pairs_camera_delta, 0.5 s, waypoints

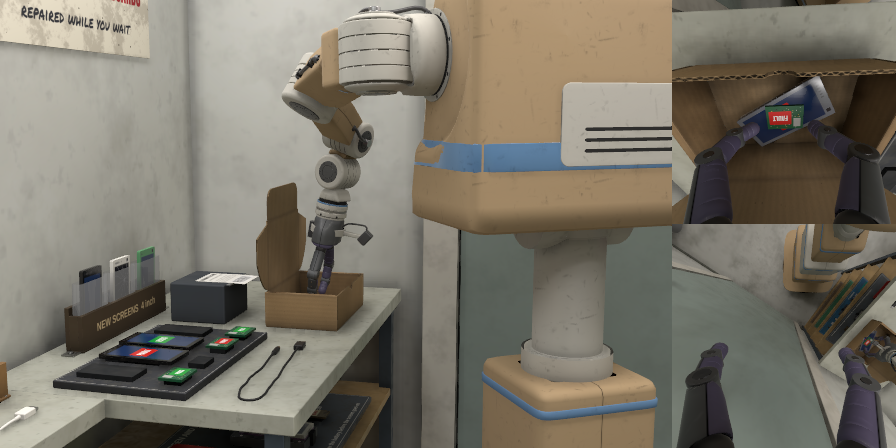R 463 -291 1490, 0 99 14, -96 4 -27, 126, tips 0 -74 146, 0 74 147. L -35 130 1582, -17 97 18, -25 14 -96, 56, tips 0 36 146, 0 -37 147. Base. Camera 398, 0 -99 -14

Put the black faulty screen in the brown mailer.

R: position x=-1 y=+0 z=+0 rotation rx=+0.1 ry=+0.0 rz=+0.0 | L: position x=+0 y=-33 z=-5 rotation rx=-0.1 ry=+0.0 rz=+0.0 grip=+1 thumb thumb_x=+0 thumb_y=+0 thumb_z=+0 index index_x=+0 index_y=+0 index_z=+0 | base forward=+0 left=+0 turn_left=+0.0
